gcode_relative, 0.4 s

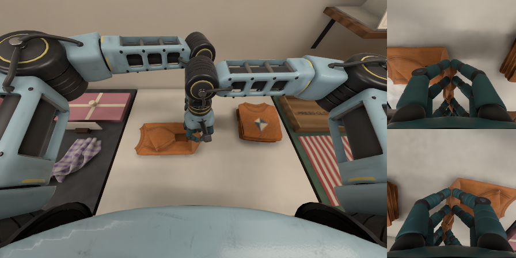R 350 -16 124, -1 0 -100, -22 97 0, 0, tips 19 -8 132, 19 8 131, -19 8 130, -19 -9 132. L 460 -14 124, 0 0 -100, 2 -100 0, 0, tips 19 5 132, 19 -10 131, -19 -9 130, -19 9 132. Base. Head 0 57. Camera 124 0 513, 54 0 -84, 0 -100 0

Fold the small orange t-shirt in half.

T1 G91 G1 X-0.4 Y23.6 Z6.7 A0.0 B0.0 C0.3 S0.0
T2 G91 G1 X-0.4 Y23.5 Z6.1 A-1.4 B-0.1 C0.0 S0.2
